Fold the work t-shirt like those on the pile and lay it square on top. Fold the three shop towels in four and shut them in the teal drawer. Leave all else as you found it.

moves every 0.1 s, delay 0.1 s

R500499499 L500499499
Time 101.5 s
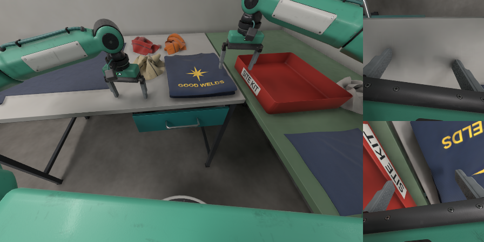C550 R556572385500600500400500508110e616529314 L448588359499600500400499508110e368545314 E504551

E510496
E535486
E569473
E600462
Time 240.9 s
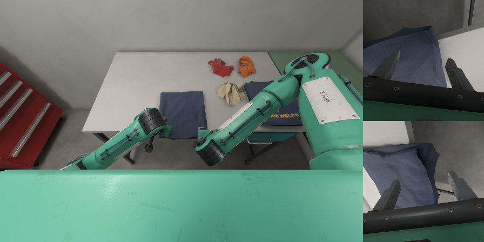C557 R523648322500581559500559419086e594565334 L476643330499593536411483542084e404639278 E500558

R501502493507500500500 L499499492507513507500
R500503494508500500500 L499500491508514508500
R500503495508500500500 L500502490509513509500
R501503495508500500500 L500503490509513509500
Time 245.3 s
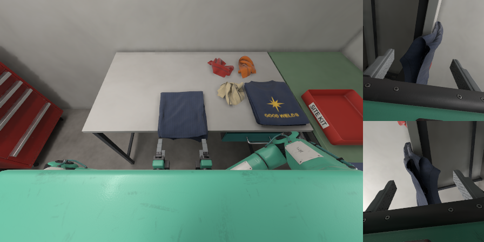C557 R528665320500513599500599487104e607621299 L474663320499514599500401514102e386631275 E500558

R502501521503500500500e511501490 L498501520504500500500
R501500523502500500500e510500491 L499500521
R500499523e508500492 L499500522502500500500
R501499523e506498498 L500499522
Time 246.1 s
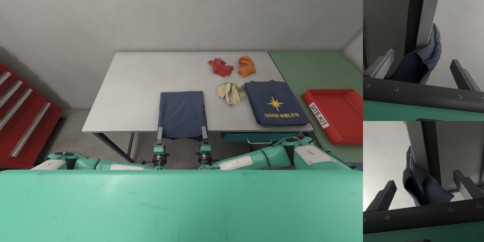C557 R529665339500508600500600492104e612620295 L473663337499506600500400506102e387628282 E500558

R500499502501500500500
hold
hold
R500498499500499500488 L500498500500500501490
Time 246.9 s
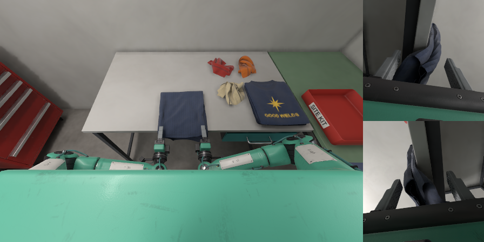C557 R529664341499507600500600493081e612620296 L473662339499507600501400507080e386628283 E500558

R500497498500500500488 L500497498500500500488
R500496498 L500497498
R500496498500500500490 L500497498500500500488
R500496499500500500490 L500497498
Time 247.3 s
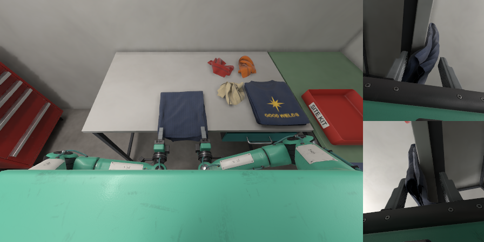C557 R529662340499507600500600493057e613619296 L473661339499507600501400507056e386627283 E500558

R500496499500500500490 L500497499500500500490
R500496499501500500490 L500497500501500500490
R501497499501500500490 L500498500501500500490
R501497499500500500490 L500498499500500500490
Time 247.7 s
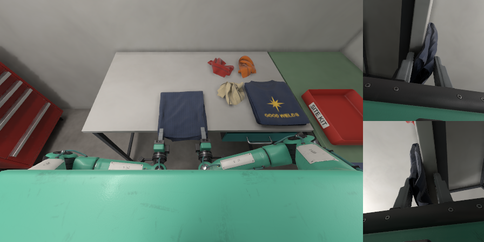C557 R529661340499507600500600493037e613619296 L473660339499507600501400507034e386627283 E500558

R500497500500500500492 L500497499500500500495e499497504
R500497500
R500498500
hold
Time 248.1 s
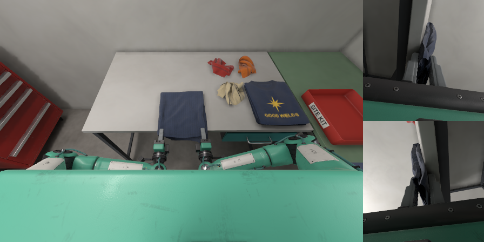C557 R529660340499507600500600493019e613619296 L473659339499507600501400507019e386627284 E500558

R500499500500500500491 L500499499500500500490
R500499500500500500491 L500499499500500500490
R500499500500500500495 L500500499500500500495
R500499500501500500495 L499500499500500500495
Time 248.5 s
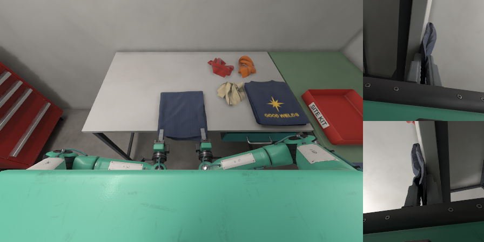C557 R529660340499508600500600492011e614619296 L473659339499507600501400507010e386627284 E500558

hold
L500499499
R500499500500500500500
hold
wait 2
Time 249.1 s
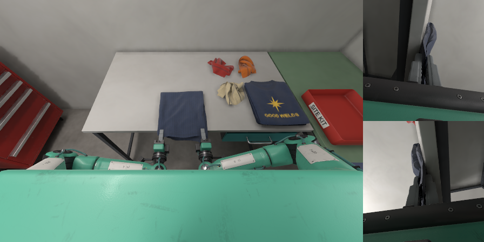C557 R529660340499507600500600493008e614619296 L473660339499507600500400507008e386627284 E500558

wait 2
R500494500500500500500 L500495499499500500500
R500489500499500500500e502494505 L500489499
R500485501498500500500 L500484500498500500500
R500482502497500500500 L500482501497500500500
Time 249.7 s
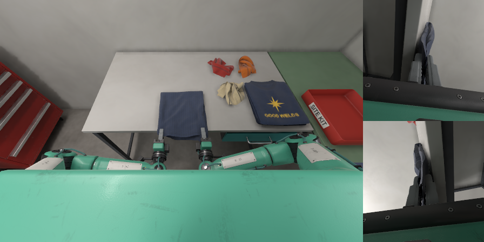C557 R529658340499508600500600492008e614618297 L473657338499508600500400508008e385626284 E500558

R500478504495500500500 L500478503495501499500
R500476505493500500500 L500476505493501500500
R500475507491500500500e507484509 L500475508491500500500e495488512
R499475510491500500500e506483511 L500476509491500500500e496487514
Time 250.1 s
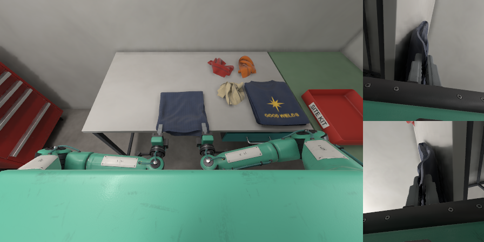C557 R529649342499517598500598483008e617614298 L473648340500518598500402518008e382623286 E500558

R499476512491500500500e505483511 L500475512491500500500
R500476512491500500500e505483510 L499476513491500500500
R501476512491500500500 L499477513491500500500
R500476513490500500500 L500477513491500500500
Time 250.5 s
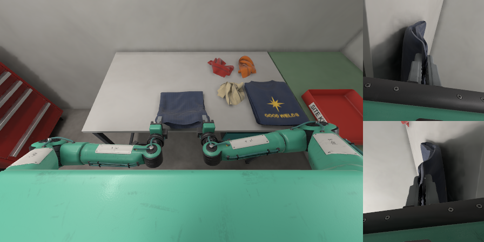C557 R529638348499531595500595469008e620606303 L473638346500531595500405531008e381618291 E500558

R500477512490500499500 L500476513490500500500
R500477511490500499500 L500476512490500500500
R500476512490500500500 L500476512490500500500
R500476513490500500500e501478513 L500477512490500500500
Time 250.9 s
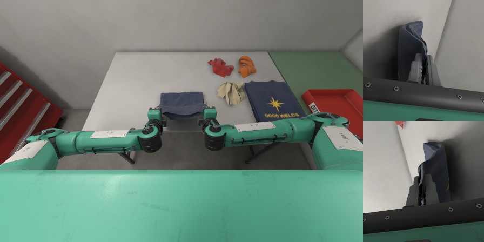C557 R529629353499545589501589455008e621599307 L473628352500545589500411545008e381612297 E500558

R500477513490500500500 L500477513489500500500
R500477513490500500500 L500477514489500500500
R500477513489500500500 L500477513489500500500
R500476512489500500500 L500477512490500500500e505482518
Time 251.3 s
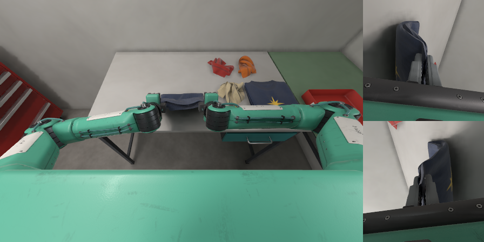C557 R529619359499558582501582442008e622590312 L473618358500558581500419558008e383606304 E500558

R500476510489500500500 L500476510490500500500
R500476507489500500500 L500476508489500500500
R500476504490500499500 L500476504489500500500
R500475501490500499500 L500475501489500500500
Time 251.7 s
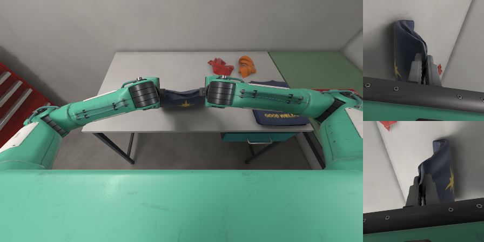C557 R529609364499570571500571430008e621582316 L473608362500570571499429570007e385599312 E500558

R500474499489500500500 L499474499489500500500
R500473498489500500500 L499473498489500500500e506477516
R500473497489500500500 L500473497490500500500e503469517
R500473497490500500500 L500473497490500500500e502464516
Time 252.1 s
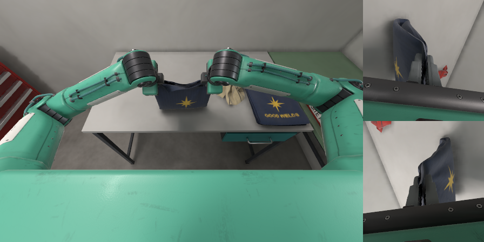C557 R529598364500581559501559419008e619575320 L473597362500581559500441581007e388592318 E500558

R500473497490500500500e494480509 L500473497489500500500e500465513
R500472496490500500500e495473508 L500472496489500500500e501465512
R499472494491500500500e497468507 L500472494491500500500e501465510
R500473493493500499500e499467504 L500473493493500500500e498467507
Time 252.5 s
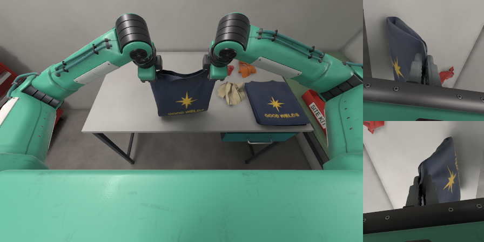C557 R529586363499588547501547412008e617566323 L473586361500589546499454589007e389576324 E500558

R500476493494500500500e500467502 L500476492494500500500e499468505
R500480492495500500500e502470500 L500480492495500500500e498471503
R501484493496501500500e501477499 L500484493496500500500e496478501
R500488494497500500500e500484499 L500488495497500500500e497483500
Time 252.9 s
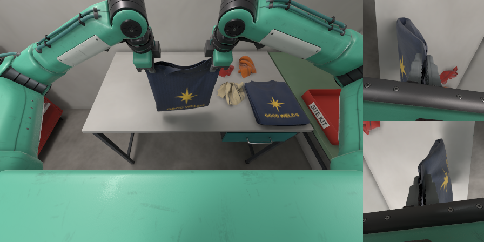C557 R529577360500592539501539408008e617552324 L473577358500592539499461592007e388563326 E500558

R500493496e501492499 L500493497
L500497498
R500499499
hold
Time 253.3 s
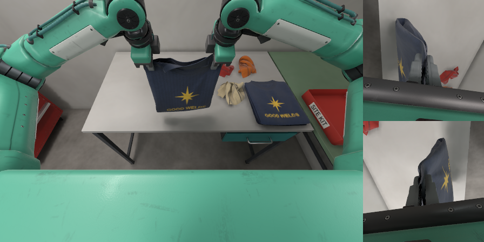C557 R529575359500593538501538407008e618547323 L473574357500593537499463593007e388558327 E500558

hold
hold
L500499498
hold
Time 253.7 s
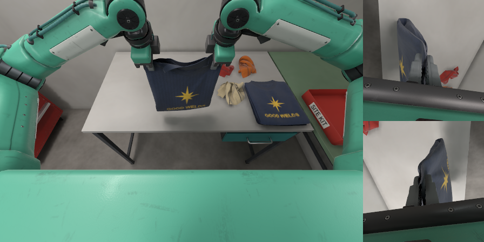C557 R529575359500593538501538407008e617547323 L473574357500593537499463593007e388558327 E500558

hold
hold
hold
hold
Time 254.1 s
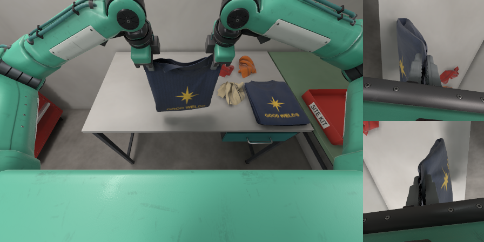C557 R529575359500593538501538407008e617547323 L473574357500593537499463593007e388558327 E500558

hold
hold
hold
hold
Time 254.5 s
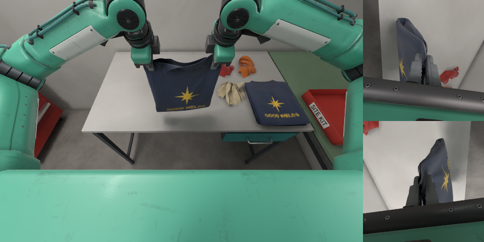C557 R529575359500593538501538407008e617547323 L473574357500593537499463593007e388558327 E500558

hold
hold
hold
hold
hold
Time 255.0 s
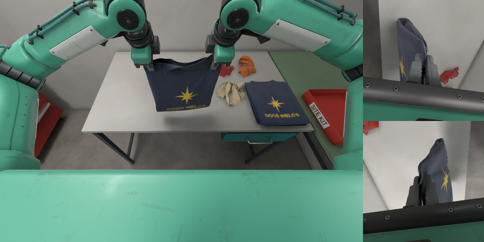C557 R529575359500593538501538407008e617547323 L473574357500593537499463593007e388558327 E500558

hold
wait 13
B500496500
B500488500
B500478500
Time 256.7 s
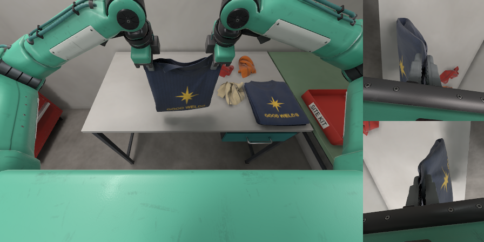C557 R529575359500593538501538407008e618547323 L473574357500593537499463593007e388558327 E500558

B500469500
B500460500
B500452500
B500446500
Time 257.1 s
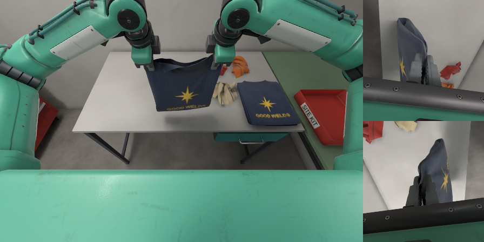C557 R529575359500593538501538407008e616547323 L473574357500593537499463593007e386558327 E500558

B500441500
B500436500
B500432500
B500431500
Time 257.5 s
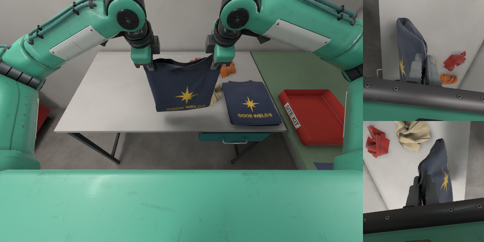C557 R529575359500593538501538407008e614547323 L473574357500593537499463593007e385558327 E500558

B500429500
B500431500
B500432500
B500437500
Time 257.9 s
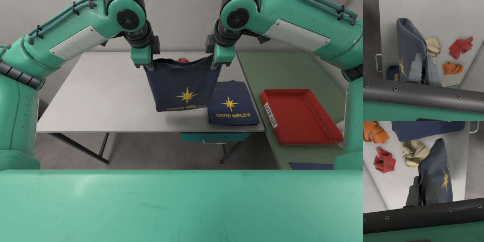C557 R529575359500593538501538407008e614547323 L473574357500593537499463593007e384558327 E500558

B500440500
B500446500
B500453500
B500461500
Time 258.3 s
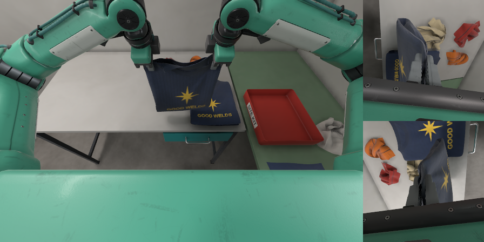C557 R529575359499593538501538407008e614547323 L473574357499593537499463593007e384558327 E500558

B500469500
B500478500
B500487500
hold
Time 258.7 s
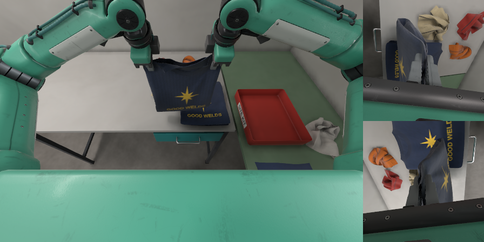C557 R529575359499593538501538407008e616547324 L472574357499593537499463593007e386558326 E500558

hold
hold
hold
hold
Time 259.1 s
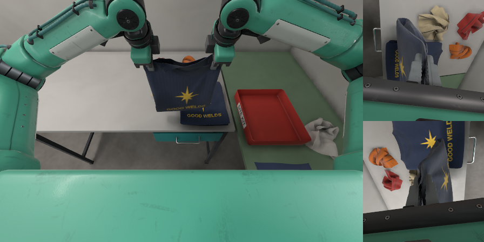C557 R529575359500593538501538407008e618547323 L473574357500593537499463593007e388558327 E500558

hold
hold
hold
hold
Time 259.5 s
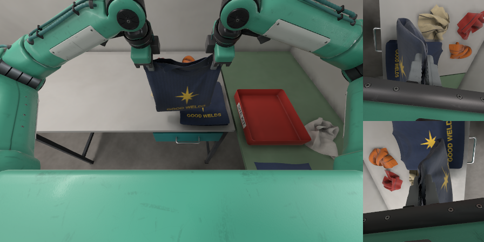C557 R529575359500593538501538407008e617547323 L473574357500593537499463593007e388558327 E500558

hold
hold
R505499496498500500500 L505499496498500500500e503496502
R511500492496500500500 L511500493496500500500e509490505
R518501489494500500500 L518500490494500500500
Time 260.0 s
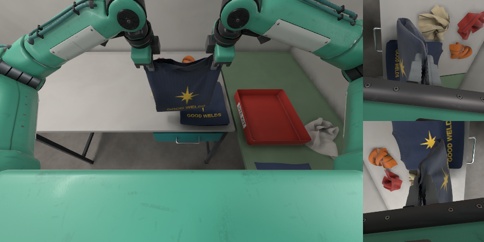C557 R530575359500593537501537407008e618547323 L474575357500593537499463593007e388557327 E500558

R522501489493500500500 L522500488493500500500
R522500490493500500500 L523501489492500500500
R522502489492501500500 L522502490492500500500
R523502490492501500500 L522502491492500500500e511460504
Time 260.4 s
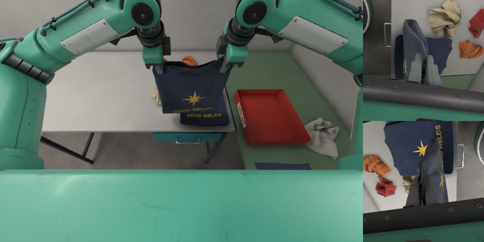C557 R538576355499596528501528404008e624548318 L482575353500596528499472596007e396555331 E500558

R523502492492500500500 L523502491492500500500e508451501
R523502492492500500500e516493485 L522500491493500499500e513468502
R523504492492500499500e516493484 L523504492492500499500e520493506
R522501495493500500500e513495486 L522501495492500500500
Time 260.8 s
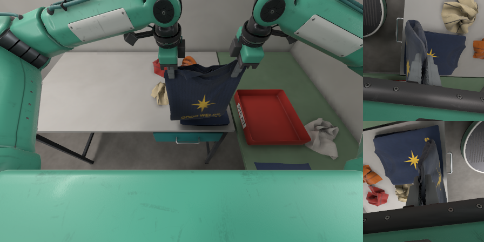C557 R548577351499599516501516401008e632548312 L492577350500599517499483599007e402542333 E500558

R521505494492500500500 L521504494492500500500
R519504496493500500500 L519503495493500499500
R514502496494500499500 L514503496495500499500
R507500497 L507501497
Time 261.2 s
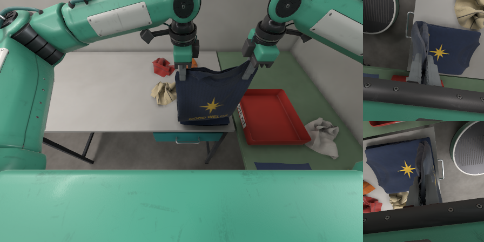C557 R557579349499600506501506400008e637548306 L501578348500600506499494600007e411542336 E500558

L501500498499500500500
R498499499500500500500
hold
hold
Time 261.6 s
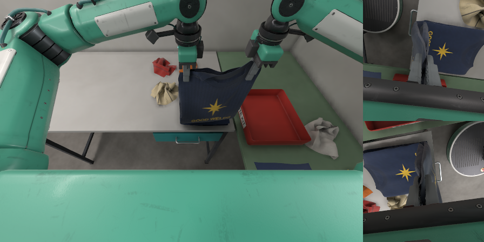C557 R559580349500600503501503400008e638548305 L503579347500600503499497600007e413542337 E500558

hold
R499498498 L498499499
R498498498
L498498499
